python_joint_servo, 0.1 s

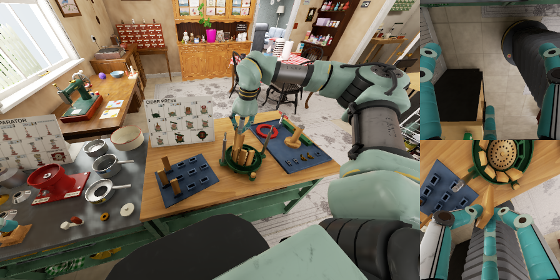R joints 111 55 -104 104 -114 110 -9, 475 -315 299, 1 0 -100, -93 -37 -1, 7, tips 0 -20 147, 7 3 146, -6 3 146. L joints 102 80 -69 131 -126 148 -73, 293 379 363, 0 0 -100, 36 -93 0, 142, tips 0 82 147, 71 -41 147, -71 -41 147. Torso joints 429. Base. Head -22 43. Camera 102 -30 669, 68 -27 -69, -37 -93 0
right.servo_j([1.933, 0.963, -1.813, 1.818, -1.984, 1.912, -0.162])
right.gripper.move(0.007)
right.move_thumb(0.000, -0.020, 0.147)
right.move_index(0.007, 0.003, 0.146)
right.move_middle(-0.006, 0.003, 0.146)
left.servo_j([1.782, 1.400, -1.209, 2.286, -2.197, 2.581, -1.278])
left.gripper.move(0.142)
left.move_thumb(0.000, 0.082, 0.147)
left.move_index(0.071, -0.041, 0.147)
left.move_middle(-0.071, -0.041, 0.147)
torso.move(0.429)
base.move(0.000, 0.000, 0.000)
head.move(-0.377, 0.753)

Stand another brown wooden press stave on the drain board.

right.servo_j([1.994, 1.110, -1.885, 1.772, -2.016, 1.945, -0.434])
right.gripper.move(0.000)
right.move_thumb(0.000, -0.009, 0.142)
right.move_index(-0.001, -0.003, 0.142)
right.move_middle(0.002, -0.003, 0.141)
left.servo_j([1.782, 1.399, -1.209, 2.286, -2.198, 2.582, -1.279])
